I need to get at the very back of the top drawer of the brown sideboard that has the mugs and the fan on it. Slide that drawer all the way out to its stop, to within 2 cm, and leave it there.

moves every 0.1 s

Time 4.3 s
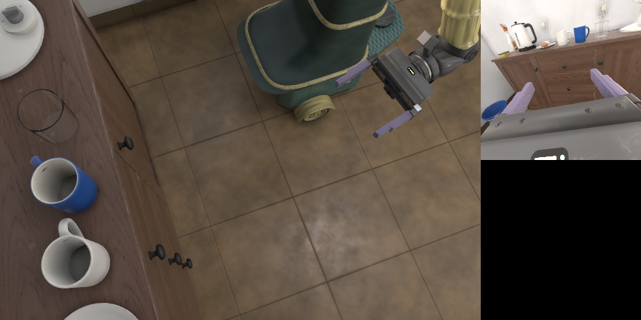C573 R550681326416507447447497585110e572606377

R500500500500500500497
R495502497501500498500
R488504492503501495494
R479508486505502492500
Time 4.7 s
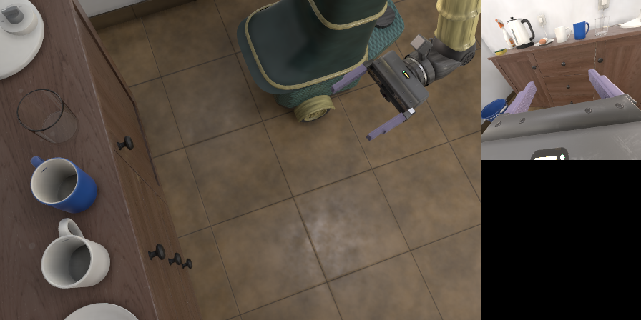C573 R546682323415513448448498585103e570605376

R471511480507503489497
R464513475507504487500
R461513473507504486496
R459514473507503486500
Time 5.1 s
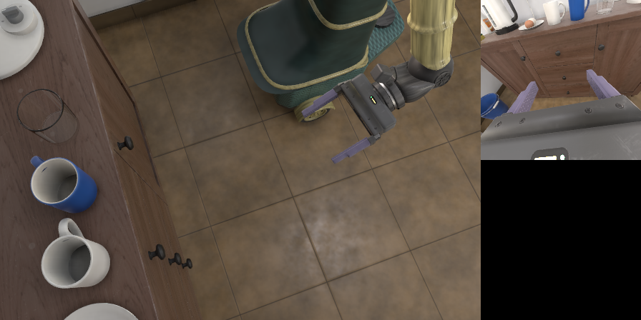C573 R530688313417534456452498588096e555602373

R458513473506503486497
R459513473504504487500
R459513473503504487497
R458513473503503487500
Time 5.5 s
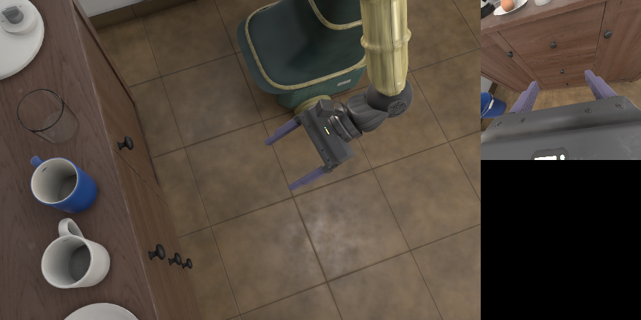C573 R514694302422551462457501590090e538603370

R458512473502503488496
R459512473500503489500
R459513473499502489497
R458513474498502490500
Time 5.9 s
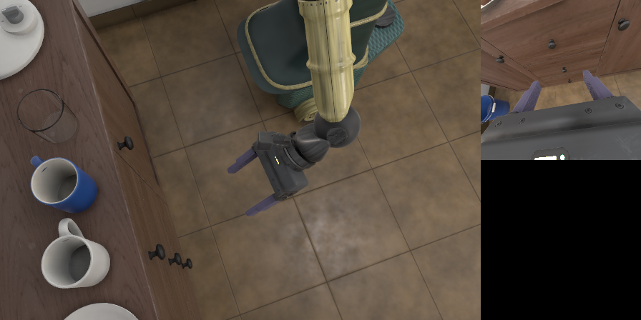C573 R493700289432565467463509592083e523609367

R459513474497502490496
R460514473496501490500
R459515473495500491497
R462516474495500492500
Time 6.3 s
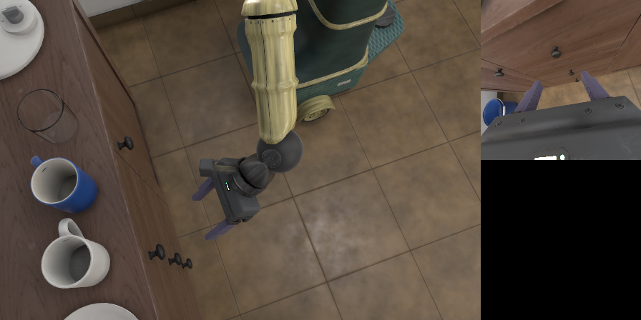C573 R477705279440572464466518592076e509619365

R468516477495500493496
R476515483495500495500
R484513488496500497500
R492508493498499498500
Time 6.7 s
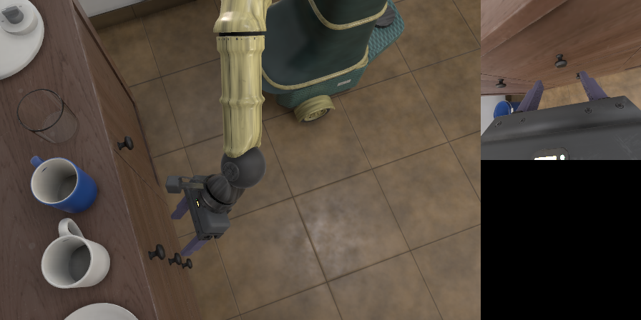C573 R466712271446574460468527591072e501631364

R498503497
R500500499499500500500
R501500500
hold
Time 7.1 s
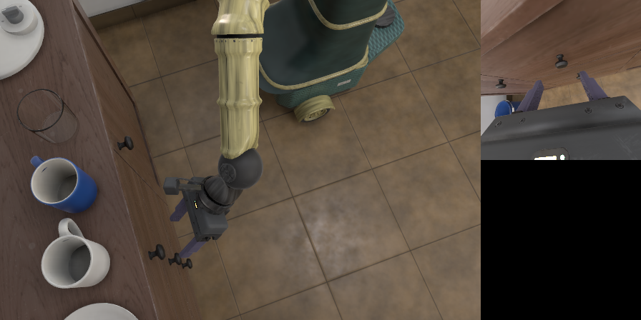C573 R465713271446574459468528591072e500632364

hold
hold
R489511493500500500496
R478523487500500500490
R474530485
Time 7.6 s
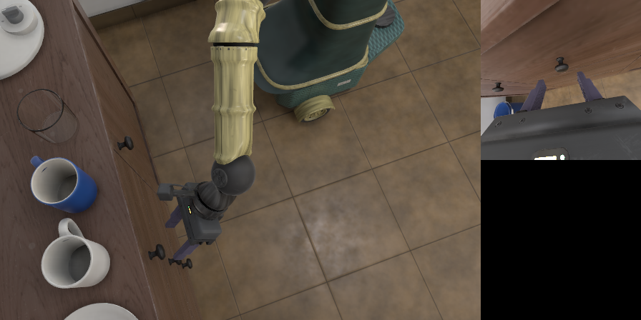C573 R461718268447574459468527591062e499640363

R478525486500500500494
R484518490
R490512494
R495505497
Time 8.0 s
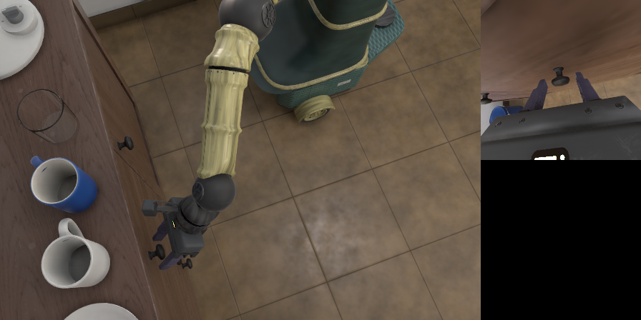C573 R453726263447574459468527591056e500659361

R499502499
hold
R500500500500500500460
R500500500500500500460
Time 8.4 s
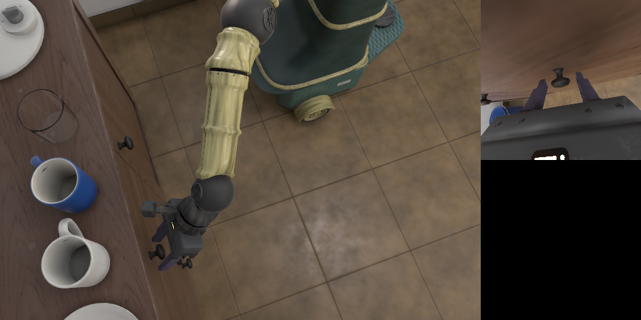C573 R453727263447574459468527591054e501660361

R500500500500500500460
R500499500500500500466
R501499501
R507499503
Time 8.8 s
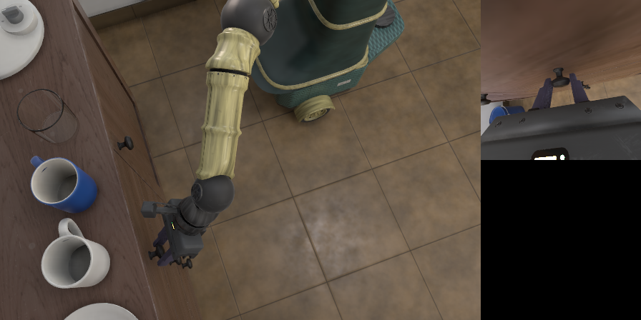C573 R453727263447574459468527591034e501660361

R516499506
R530499510
R540499514e511459499
R547499517
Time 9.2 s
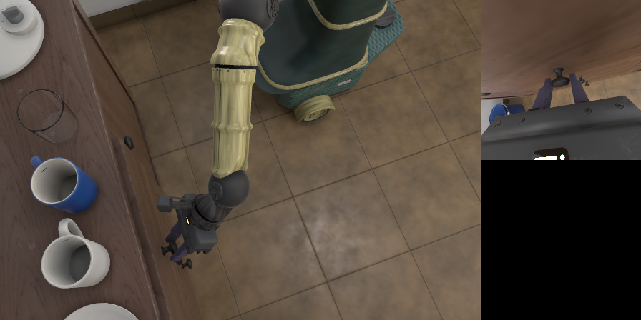C573 R462727266446573458468528591034e502648360

R550499518
R551499518
R551499518
R552499519500500499500
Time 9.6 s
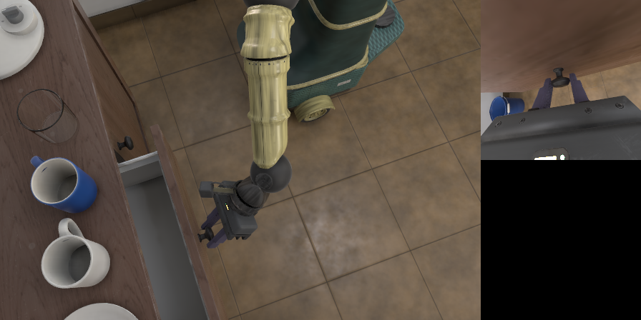C573 R481727273446573459468527591034e511635360

R552499519
R552499519
R551499518
R551499519
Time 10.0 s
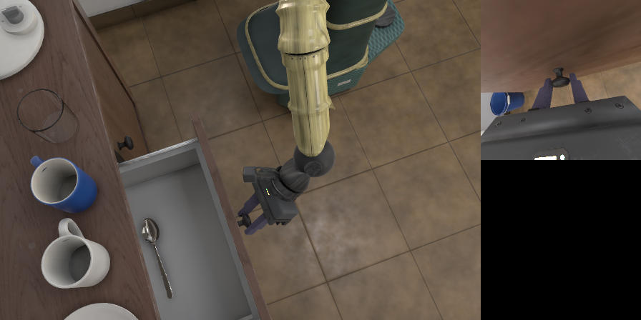C573 R498727279446573458468528591034e521628359

R551499518
R548499518e528491501
R544499516
R537499513
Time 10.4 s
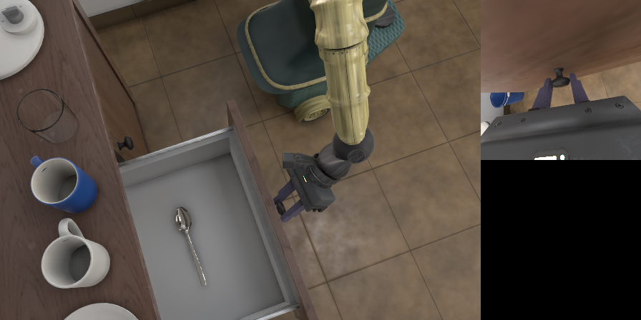C573 R517727286446573459468528591034e532625360

R530499511
R522499508
R517499506
R511499504
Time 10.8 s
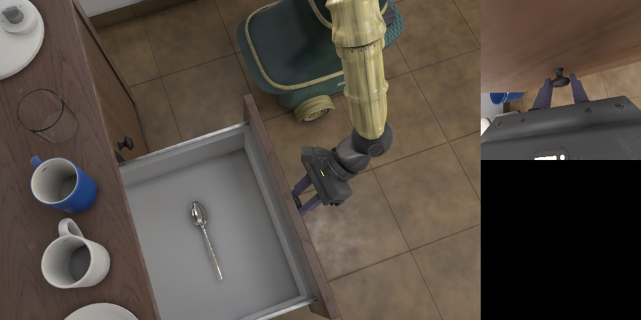C573 R525727289445573459468527591034e536624360

hold
hold
R511499504500499499532
hold
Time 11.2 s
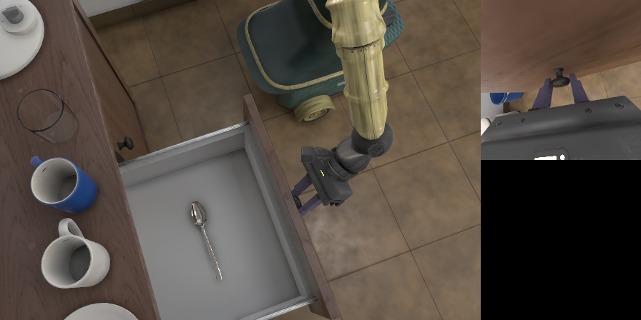C573 R526727289445573459468527591038e536624360

hold
hold
R502498501500500499519
R508489506
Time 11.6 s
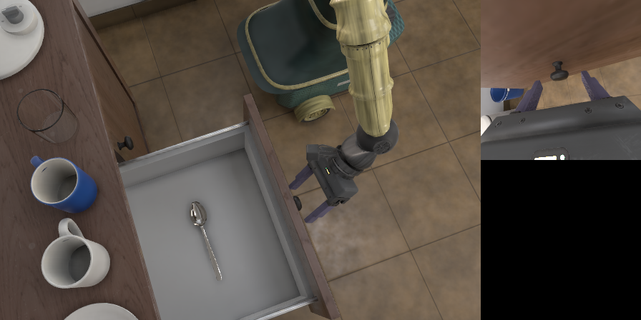C573 R529726290447573458468528590085e537623360

R514479512500500500525
R521470517
R524466519
R521471517
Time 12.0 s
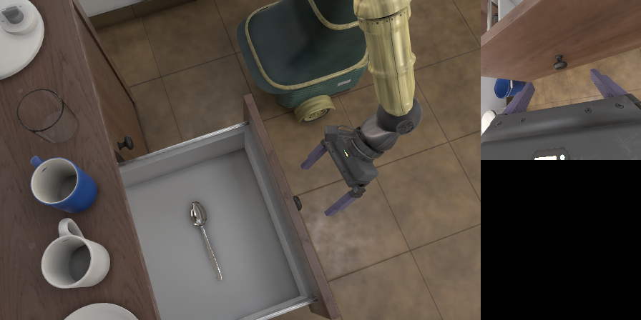C573 R537714297447573458468528590110e540612365

R515480512
R507490506
hold
hold
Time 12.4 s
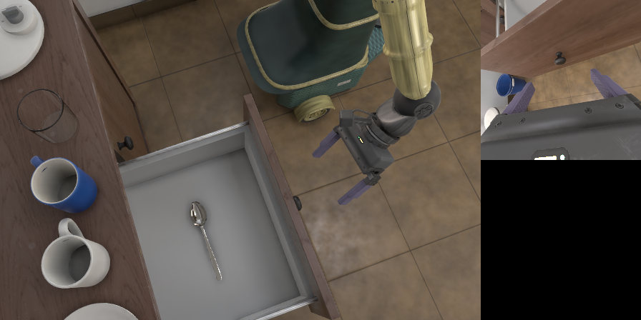C573 R541709300447573458468528590110e542608368

hold
hold
hold
hold
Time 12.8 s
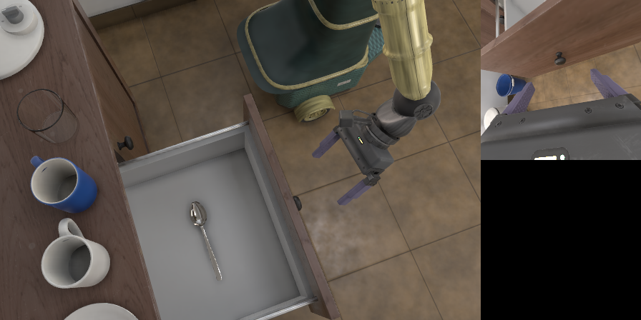C573 R541709300446573458468528590110e542608368

hold
hold
hold
hold
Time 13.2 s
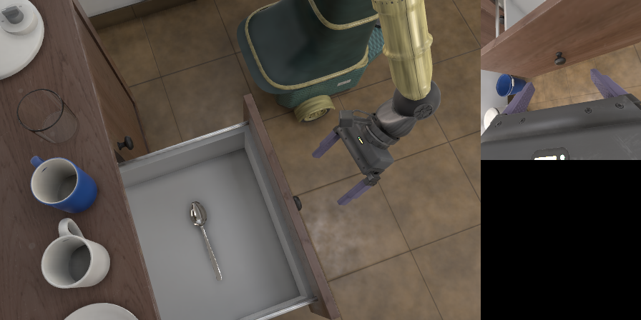C573 R541709300446573458468528590110e542608368

done
